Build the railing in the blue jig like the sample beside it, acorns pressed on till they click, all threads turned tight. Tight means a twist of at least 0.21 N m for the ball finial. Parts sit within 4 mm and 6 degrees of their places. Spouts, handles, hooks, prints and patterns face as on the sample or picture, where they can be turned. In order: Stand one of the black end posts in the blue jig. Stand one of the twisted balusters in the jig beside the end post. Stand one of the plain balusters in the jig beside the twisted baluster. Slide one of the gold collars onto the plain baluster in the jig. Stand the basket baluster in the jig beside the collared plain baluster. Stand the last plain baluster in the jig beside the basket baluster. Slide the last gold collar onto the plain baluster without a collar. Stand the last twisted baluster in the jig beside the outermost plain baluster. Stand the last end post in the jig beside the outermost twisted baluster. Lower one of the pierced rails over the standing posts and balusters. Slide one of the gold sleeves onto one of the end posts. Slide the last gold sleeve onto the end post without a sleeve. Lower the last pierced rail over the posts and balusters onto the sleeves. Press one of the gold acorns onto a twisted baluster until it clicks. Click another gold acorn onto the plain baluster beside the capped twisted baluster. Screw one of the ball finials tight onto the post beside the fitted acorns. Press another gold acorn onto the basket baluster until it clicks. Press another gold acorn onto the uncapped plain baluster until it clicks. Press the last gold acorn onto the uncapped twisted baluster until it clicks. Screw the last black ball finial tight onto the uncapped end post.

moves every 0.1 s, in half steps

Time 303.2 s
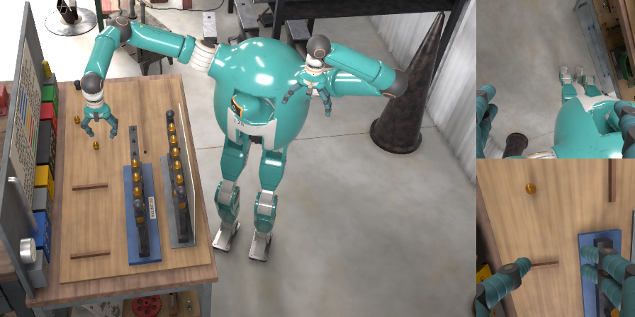C547 R401852604502600501600498509055t500464645i512535647m488535646e414788675 L579793586500600500404500529126t500575645i512426647m488426647e645769589

R457568566499504502500
R457568566
R456568565499504502500
R457566561
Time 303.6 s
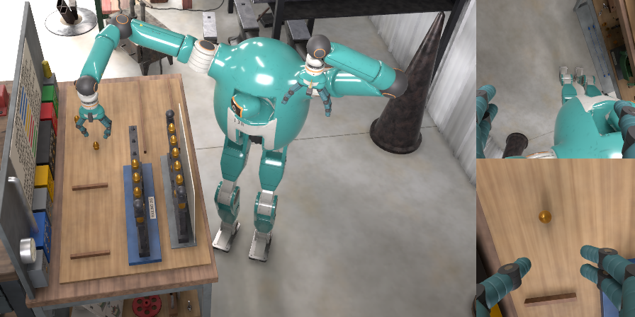C547 R392867618501600500600499506055t500464645i512535647m488535646e413792687 L579793586500600500404500529126t500575645i512426647m488426647e645769589

R466560552501502503500
R473552540
R484536523
R493522510
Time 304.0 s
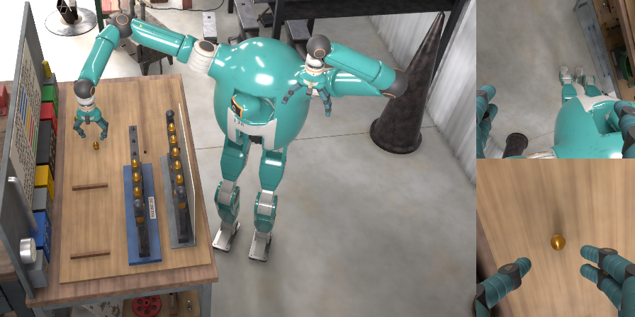C547 R387877626500600500600500506055t500464645i512535647m488535646e413794691 L579793586500600500404500529126t500575645i512426647m488426647e645769589

hold
hold
hold
R500500500
R502504501t500504500i500496500m500496500
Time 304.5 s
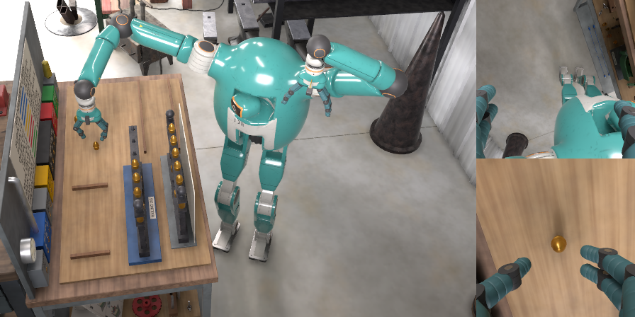C547 R387877626500600500600500506054t500464645i512535647m488535646e413794691 L579793586500600500404500529126t500575645i512426647m488426647e645769589

R505524503t500511500i500488500m500488500
R508546506t500511500i500488500
R506552505t500511500i500488500m500488500
R502546501t500511500i500487500m500488500
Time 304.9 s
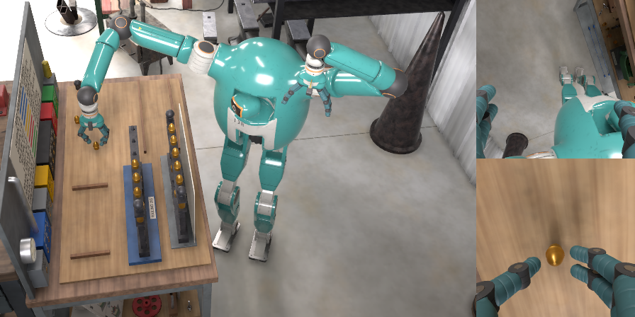C547 R388887627500600500600500506029t500476645i512523647m488523647e413795689 L579793586500600500404500529126t500575645i512426647m488426647e645769589

R500532500t500511500i500487500m500488500
R500518500t500506500i500499499m500496500
R500508500t500510496i500492496m500492497
Rt500524487i500481490m500482491
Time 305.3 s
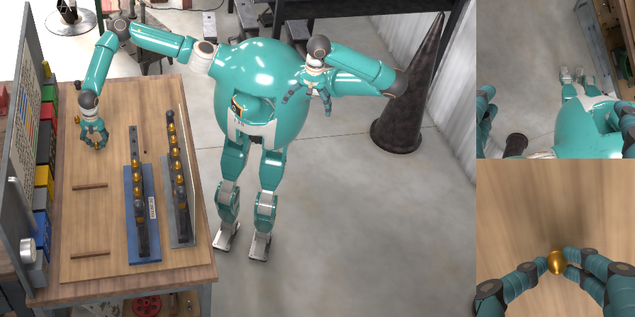C547 R388890627500600500600500505013t500485644i512515645m488514646e412795687 L579793586500600500404500529126t500575645i512426647m488426647e645769589

Rt500536475i500468483m500470483
R500500500t500537473i500467482m500471483
Rt500533478i500470485m500474487
Rt500528484i500474488m500479490
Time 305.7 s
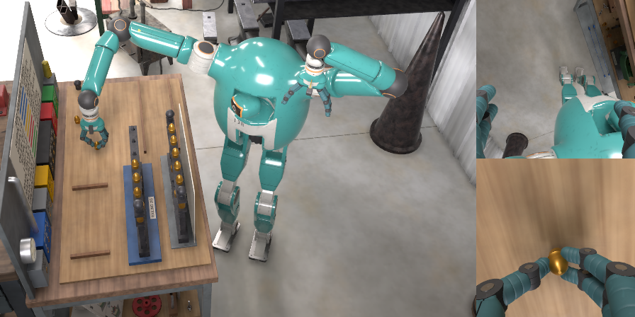C547 R388890627500600500600500505008t500487643i512514645m488512644e412795687 L579793586500600500404500529126t500575645i512426647m488426647e645769589

Rt500525486i500476489m500480491
R500498500
R500492500
R500480500
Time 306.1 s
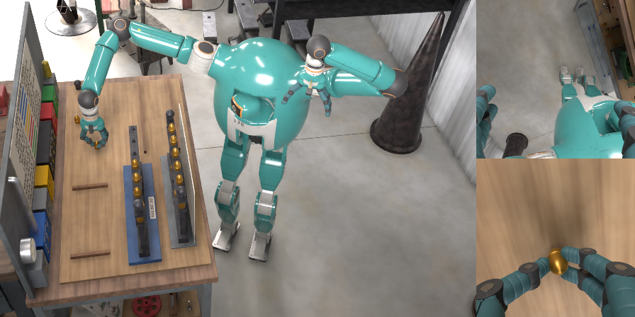C547 R388889627500600500600500506009t500487643i512514645m488512645e412795688 L579793586500600500404500529126t500575645i512426647m488426647e645769589

R500460500
R500448500
R500446500t500530482i500472485m500477488
R500454500t500533478i500469483m500473486 L500500500
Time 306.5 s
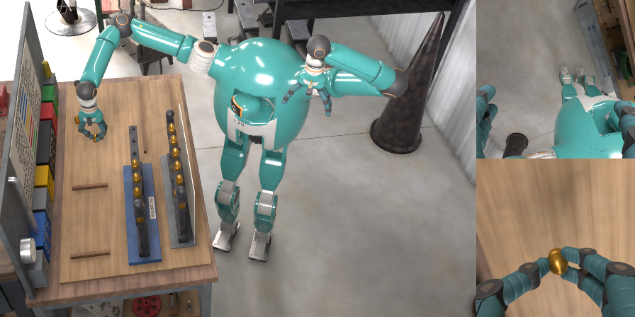C547 R388878627500600500600500506008t500487643i512514645m488512645e414794692 L579793586500600500404500529126t500575645i512426647m488426647e645769589

R500474500t500536474i500466480m500470483
hold
Rm500471483
hold
R501498498500502500500
